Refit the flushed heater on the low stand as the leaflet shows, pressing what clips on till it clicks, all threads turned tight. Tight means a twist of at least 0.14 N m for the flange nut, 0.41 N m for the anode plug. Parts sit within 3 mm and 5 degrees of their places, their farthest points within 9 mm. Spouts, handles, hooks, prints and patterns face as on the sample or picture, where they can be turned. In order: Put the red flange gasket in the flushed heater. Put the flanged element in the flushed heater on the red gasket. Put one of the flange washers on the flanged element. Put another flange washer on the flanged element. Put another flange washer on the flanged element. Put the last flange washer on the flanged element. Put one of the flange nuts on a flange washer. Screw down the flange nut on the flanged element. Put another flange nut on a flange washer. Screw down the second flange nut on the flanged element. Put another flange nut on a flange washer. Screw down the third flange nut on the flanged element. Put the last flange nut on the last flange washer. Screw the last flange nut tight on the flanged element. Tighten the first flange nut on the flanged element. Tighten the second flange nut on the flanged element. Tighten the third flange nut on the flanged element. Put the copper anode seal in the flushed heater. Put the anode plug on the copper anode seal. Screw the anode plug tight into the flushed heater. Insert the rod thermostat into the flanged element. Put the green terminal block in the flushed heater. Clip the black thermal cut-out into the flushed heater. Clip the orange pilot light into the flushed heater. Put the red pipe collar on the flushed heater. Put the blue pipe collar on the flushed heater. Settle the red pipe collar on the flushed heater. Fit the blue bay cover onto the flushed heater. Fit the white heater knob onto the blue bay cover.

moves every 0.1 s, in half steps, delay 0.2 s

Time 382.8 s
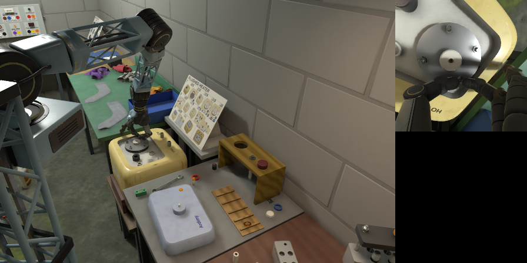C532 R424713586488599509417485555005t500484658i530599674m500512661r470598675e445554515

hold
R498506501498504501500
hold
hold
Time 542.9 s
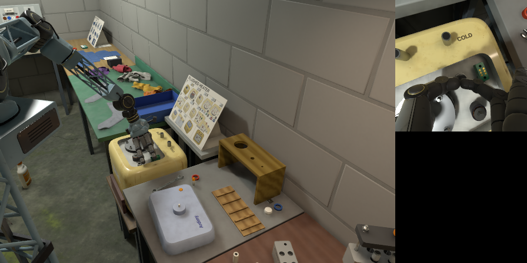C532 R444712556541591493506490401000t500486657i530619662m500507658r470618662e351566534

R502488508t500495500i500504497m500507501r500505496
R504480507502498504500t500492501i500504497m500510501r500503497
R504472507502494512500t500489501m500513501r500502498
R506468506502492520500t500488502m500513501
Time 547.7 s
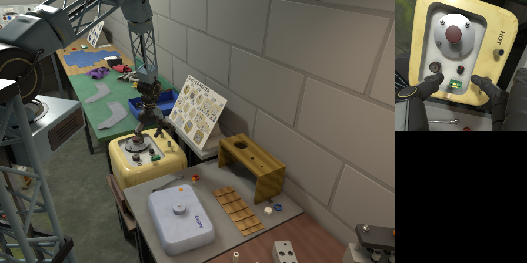C532 R445694557491599510571499570058t500449676i530621660m500531678r470624657e429516516

R496508505500432504500t500512500
R495510503500432504500t500512500
R496508505500432504500
R496508505499432507500t500503499i500502498m500494498r500499502
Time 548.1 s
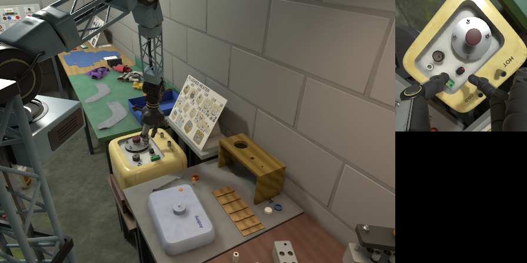C532 R445694557484599506529499596041t500462676i530621660m500526678r470624657e440519511

R494508506498432505500t500501500i500503497m500500499r500501500
R494510506498434505500t500504500m500501500
R494508506498434505500t500503500m500498500r500499501
R496508505497432504500t500507498i500501499m500490497r500496504
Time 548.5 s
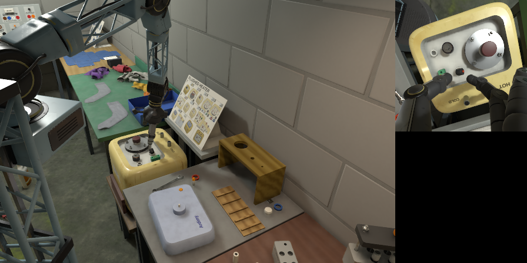C532 R445695558480598497479499598033t500467676i530621661m500523677r470625656e448525508

R496506505497432504500t500502500i500504496m500501501r500501499
R493510504496432505500t500502500i500505496m500504501e565554460
R494508506495432503500t500500501e559552463
R494508506496432502500r500501499
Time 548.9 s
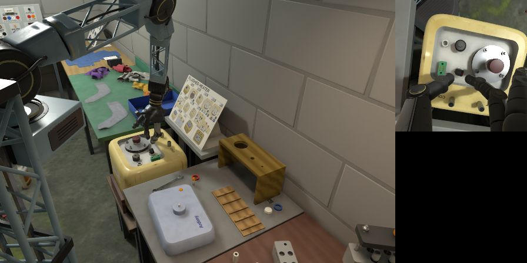C532 R444696558481597486435499576025t500472675i530620661m500520677r470623659e451531507

R494506506496432500500
R493508504494432501500
R493508504494432501500
R495508503496432500500
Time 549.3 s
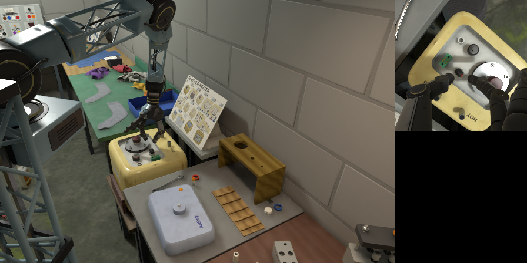C532 R444696558489596476407499536030t500472676i530625657m500525678r470625657e451536509

R493506504496432500500
R491506505495434498500
R493510504496438497500
R493522504496452497500e536520478
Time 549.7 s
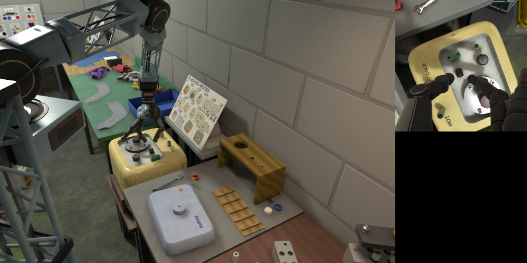C532 R444697558502595470401498487030t500472676i530625657m500525678r470625657e446539513

R495534503497470499500
R495538503
R496534505
R496522502
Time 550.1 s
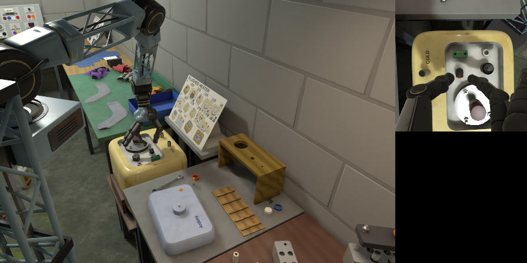C532 R443702558512595470409498458030t500472676i530625657m500525678r470625657e442542516

R498510501499500498500
hold
hold
hold
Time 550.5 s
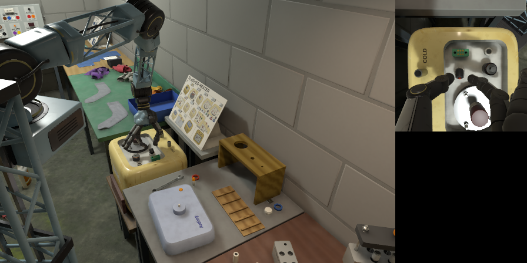C532 R443705558513595470409499458030t500472676i530625657m500525678r470625657e441546518

hold
R496504502
R493502499500500500500
R490500499
R490500499
R493502499
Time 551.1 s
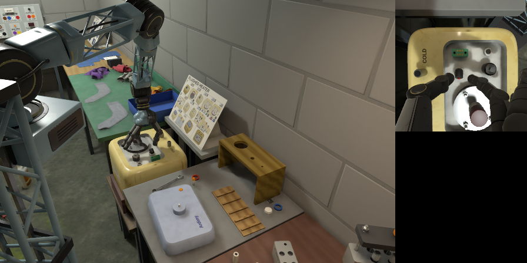C532 R442705558513595470409499458030t500472676i530625657m500525678r470625657e441545518

hold
hold
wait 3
R499508503497498499500
R502514504496496497500
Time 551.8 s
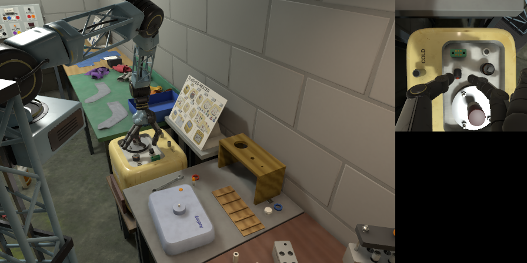C532 R442704558513595470409499458030t500472676i530625657m500525678r470625657e440544518

R503520505494494497500
R504522507494494497500
R503524505495496498500
R502524504
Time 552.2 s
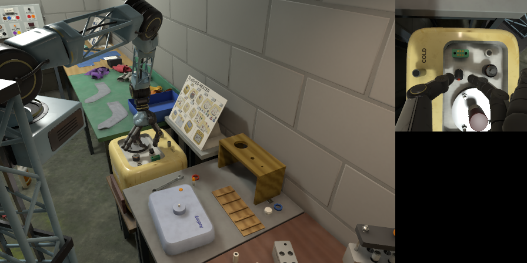C532 R443706558515594468411499455030t500472676i530625657m500525678r470625657e439547519

R499524503
R496522502
R496518502
R497514504
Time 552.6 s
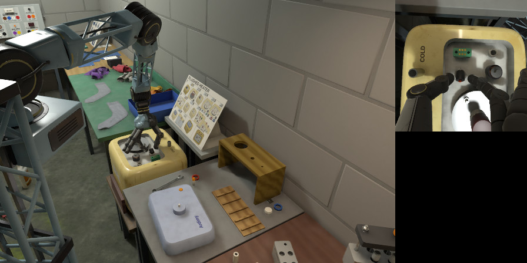C532 R443711558516593467411499454030t500472676i530625657m500525678r470625657e438552520

R499510503
hold
hold
hold
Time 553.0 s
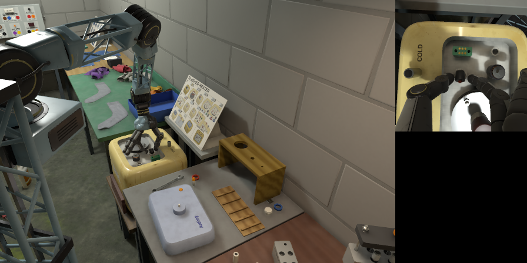C532 R443713558516593467411499454030t500472676i530625657m500525678r470625657e437554520

Rt500504500m500497500
R499502503t500505500m500495500
Rt500505500
Rt500505500m500495500
Rt500505500m500495500
Rt500502499i500499501m500497499r500499501
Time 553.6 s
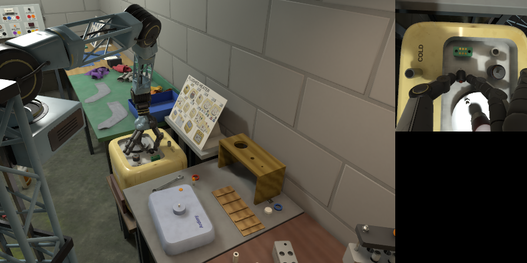C532 R444713558516593467411499454022t500476676i530625657m500521678r470625657e438554520

Rt500504498i500496504m500493497r500496504
Rt500507497i500493506m500488495r500493506
Ri500492507m500489496r500492506
Rt500508497i500490508m500489496r500490508
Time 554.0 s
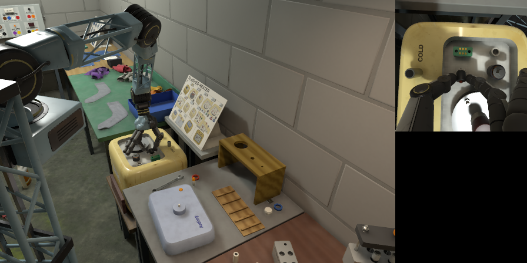C532 R444713558516593467411499454019t500478676i530623658m500520678r470623658e438554520

Ri500492506r500493505
R496500502t500507498i500493505r500496503
R499494503
R499490503505498502500r500497502
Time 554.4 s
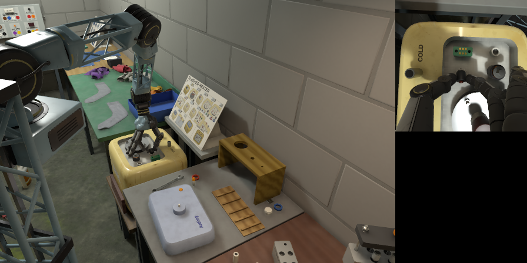C532 R444713558516593467411499454018t500478675i530612668m500519678r470610669e438554520

R498488501513498507500i500498501r500498501
R498490496520496512500
R501492497527494515500i500497501r500499500e609460420
R499494498530494518500i500496502r500497502e616468411
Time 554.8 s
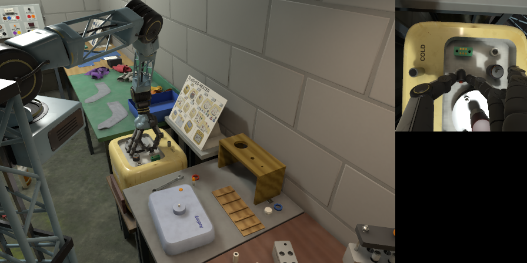C532 R444710558514595473412499453018t500478676i530608670m500519678r470607671e439550519

R499494498530494518500i500495503r500495503
R497496495530494518500i500493503r500495503
R499498494530494518500r500498501
R498502492529494520500i500496502r500499500
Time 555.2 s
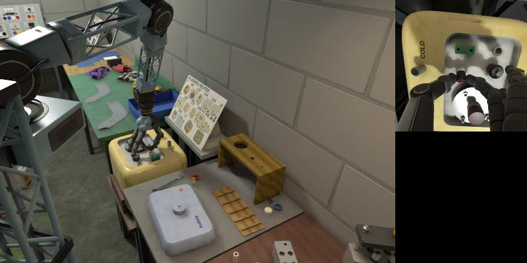C532 R444708558503600494414500449018t500478676i530603673m500519678r470604673e449540511

R497504490528494521500i500496502r500499500
R497508486528496521500r500498501
R494512485528502521500r500496502
R485516485526502522500
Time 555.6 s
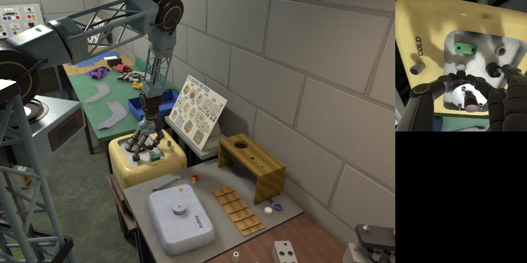C532 R444707557489598515418499443018t500478676i530597675m500519678r470601674e458535503

R472518490525498520500e665614311
R456518499524496519500e657636299
R458518503520498516500i500499500r500498501e651660280
R458524498518498515500e642690257
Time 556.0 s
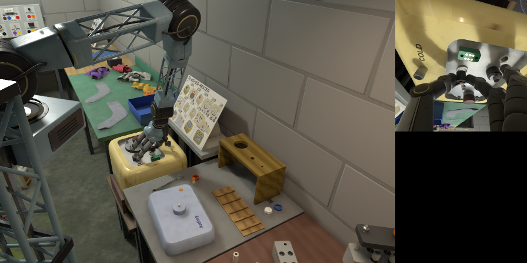C532 R449707554474591534420499440018t500478676i530595676m500519678r470598675e471538489

R458522503518500515500e622710245
R460514515518500515500e595708254
R469512515510502510500e567680290
R481512506504506507500e546646326
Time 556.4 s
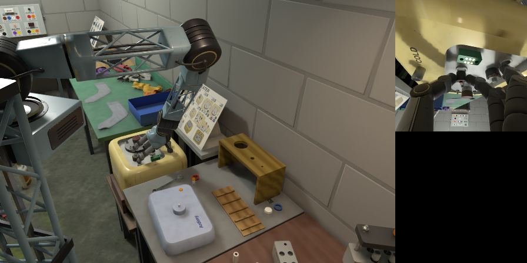C532 R448709553464582545422501437018t500478676i530595676m500519678r470597676e488554467

Re534620354
hold
R486512503
hold
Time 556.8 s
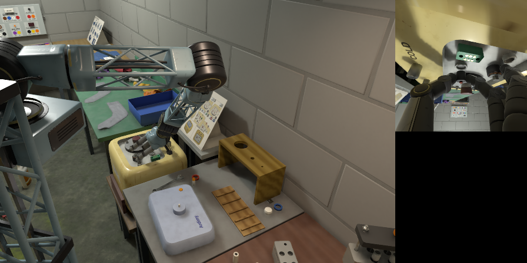C532 R446709554461578549423500437018t500478676i530595676m500519678r470597676e493566454

hold
R490506503496502500500
R492504507493494499500e522618367
R497500506490480499500e517636365
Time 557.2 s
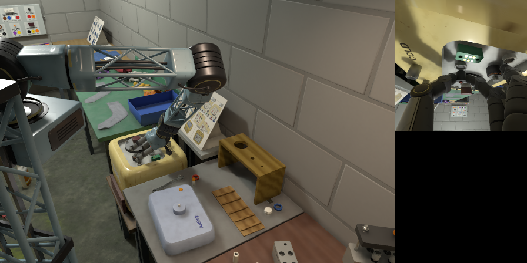C532 R446709554461578548423500437018t500478676i530595676m500519678r470597676e493567453

R498500505487470498500
R499502507487464498500
R497506511489462497500
R496510509489464497500e489572481
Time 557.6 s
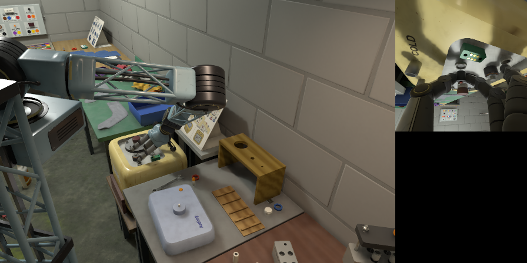C532 R447708554454581537434496425018t500478676i530595676m500519678r470597676e495578445

R497512506489470497500
R497514504
R497514506
R496514502
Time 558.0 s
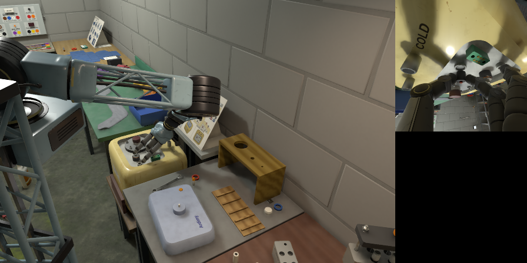C532 R447709555448583520453492412018t500478676i530595676m500519678r470597676e492586449

R497510504
hold
R497504504
hold
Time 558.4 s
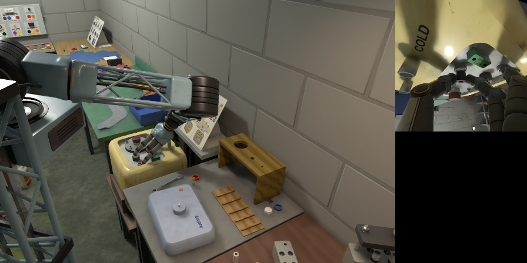C532 R447711555448583519453491412018t500478676i530595676m500519678r470597676e491588450

R499504503499498498500
hold
hold
hold
R499504503
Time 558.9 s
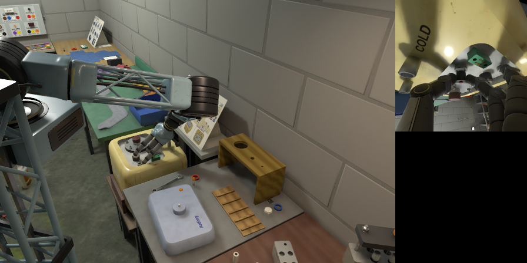C532 R447711555448583519454491412018t500478676i530595676m500519678r470597676e491588450

R499508503
R499510503
R498510501
R496510502
hold
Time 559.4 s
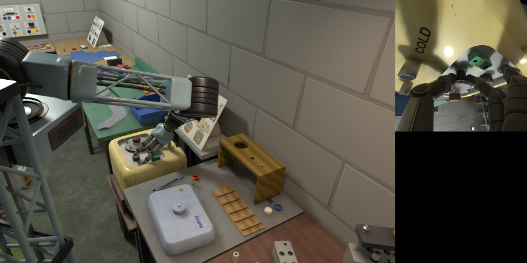C532 R447712555448583519454491412018t500478676i530595676m500519678r470597676e491588450

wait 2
Rt500505498m500491497
Rt500502499m500497499
R499504503t500499500m500501500
hold
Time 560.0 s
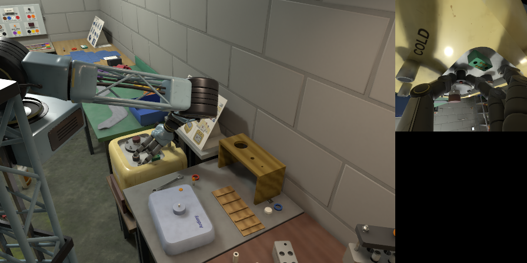C532 R447713555448583519454491412018t500478676i530595676m500519678r470597676e491589451

Rt500499500m500501500
Rt500499500m500501500
Rt500497500m500502500
Rm500502500
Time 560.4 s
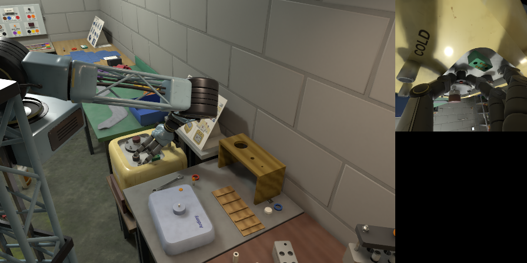C532 R447713555448583519454491412021t500477676i530595676m500521678r470597676e491589450

Ri500502499r500502499
Ri500515492r500515492
Rt500499500i500520489m500501500r500520487
Ri500517490r500519487
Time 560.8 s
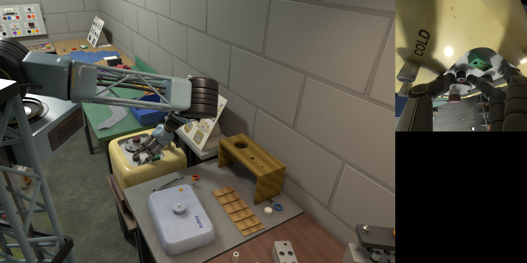C532 R447713555448583519454491412026t500475676i530595676m500523678r470597676e491589450

R496504502r500510492
R497502499i500512492r500509492
R497500499i500513491
R500496500i500514490r500509493
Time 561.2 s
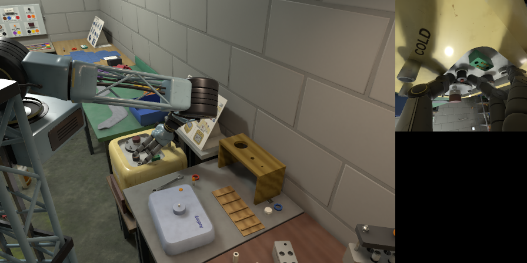C532 R447713556448583519454492412027t500474676i530606670m500524678r470613666e491589451

R500492500i500515489r500509492
R500486500497502495500i500516487
R497484499494504489500i500516487r500505496
R495486503490510482500i500505496r500505496
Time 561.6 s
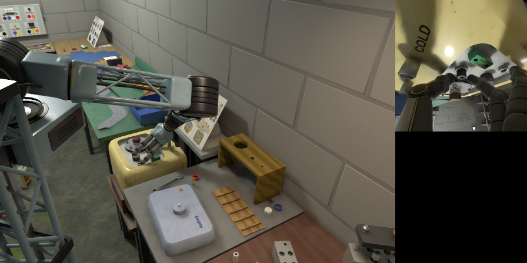C532 R447711556448583520453492412027t500474676i530614665m500524678r470619662e491588450

R494492506486518475500i500500501
R493494504483522473500i500497503e500436525
R492496502482522471500t500502500m500498500r500502498e492436532
R492496502480520472500t500505500m500495500
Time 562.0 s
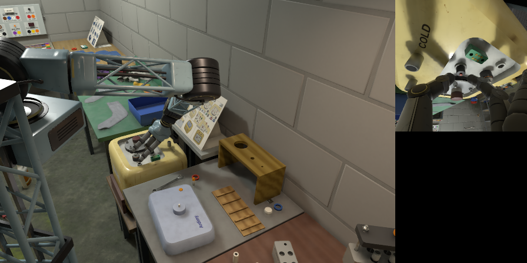C532 R447708555458589519446492417027t500474676i530627655m500524678r470623659e491574458

R493494504480522472500
R490498503478522473500t500505500m500495500
R490496503479522475500t500505500m500495500
R489500504481520478500t500505500m500495500
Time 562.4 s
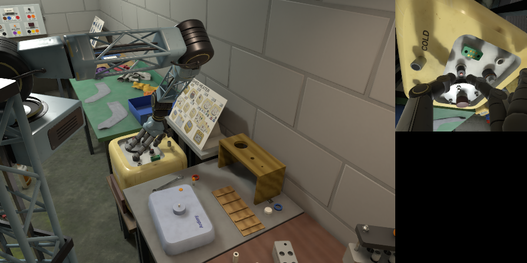C532 R447706555478597512432494427021t500477676i530624657m500521678r470623659e482554478

R490502503483516482500t500505500m500495500
R492504502486512487500t500505500m500495500
R494504501491508491500t500505500m500495500e531518465
R494504501t500505500m500495500
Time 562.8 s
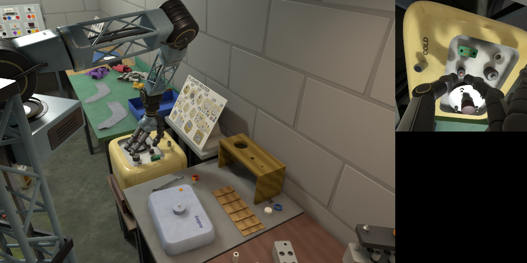C532 R446705556494600502422497438010t500482676i530624657m500515678r470623659e470545493

R496504500496500497500t500505500m500495500
Rt500505500m500496500
Rt500502499i500499501m500496498r500502498
Rt500505498i500495504m500491496r500499501
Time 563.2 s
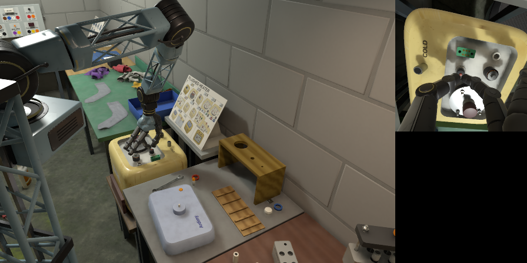C532 R445705556498600498419497441000t500487676i530624657m500510678r470623659e467545496

Rt500503499i500493506m500494498r500496503
R496504500i500492506r500496503
R493504499t500503499i500492506r500497503
Ri500494505r500495504
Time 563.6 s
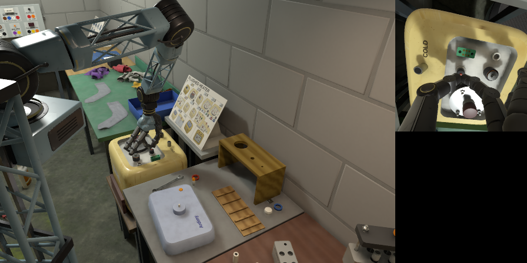C532 R445705556498600498419497441000t500489676i530621660m500508678r470621661e467545496

Ri500495504r500495504
Rr500496503
Ri500500499
R498508501i500500499
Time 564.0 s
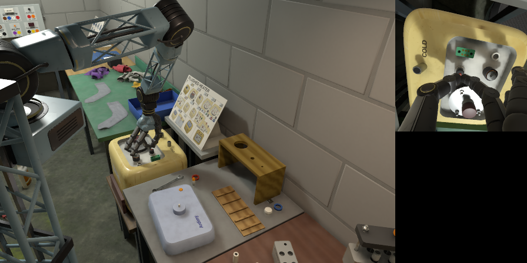C532 R445705556498600498419497441000t500489676i530613666m500508678r470615665e467545496

R499514503499500503500i500499500m500496498r500499500
R497518504t500502499
R496518502r500498501
R496518500r500498501
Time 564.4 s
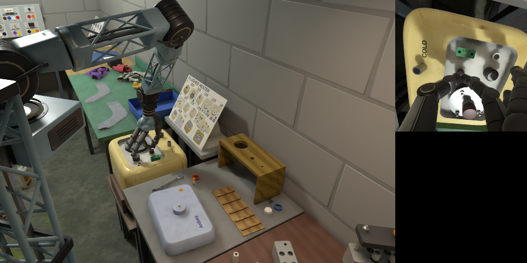C532 R445706556497600498420497441000t500489676i530611667m500508678r470613667e467546496

R496518500
R496520502t500504498i500501500m500494498r500500501
R496524502t500505498i500499501m500493498r500500501
R496530502m500493498r500498501
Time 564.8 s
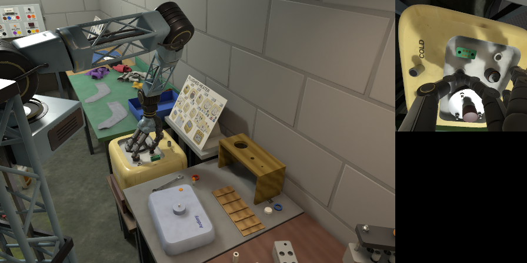C532 R445708556497600498420496441000t500488676i530610667m500508677r470610668e467548496

R496534502i500497502r500502499
R496536502t500506498i500496502m500491498r500501499
Rt500507498i500494503m500489497r500497502
Ri500493504m500488497r500495503
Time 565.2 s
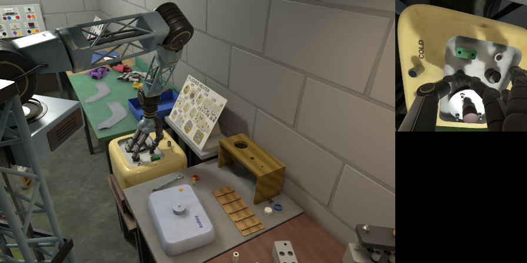C532 R445709556497600498419496441000t500489675i530610668m500508677r470610669e467549497

Rt500508497i500493504m500487496r500494504
Ri500493504r500494504
R496528502i500493503r500494504
R496512502e552524442
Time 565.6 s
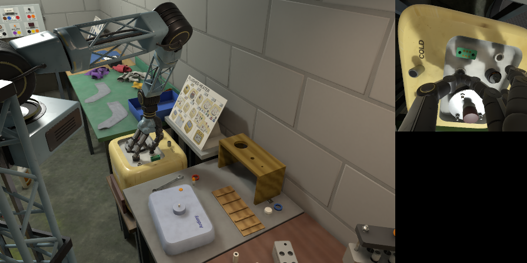C532 R445709556497600498419497441000t500489675i530602672m500508676r470607670e467549497

R496490502t500506498i500500501m500490497r500500499e553506439
R496466502t500500499i500512494m500498499r500510494e552486437
R495450503t500494500i500521488m500507501r500520486e551474435
R491452500t500492500m500510501r500519486e551480435
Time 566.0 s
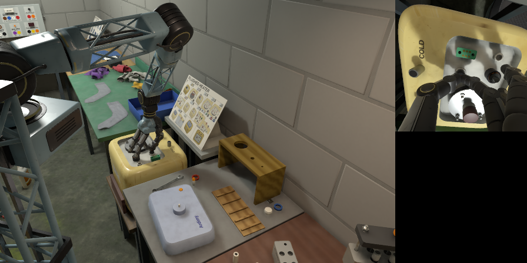C532 R445708556497600498419496441000t500489676i530596675m500507677r470602674e468548496

R491468500i500516489r500511491e550492438
Ri500510491e551508440
Ri500507494r500505496
Ri500505496
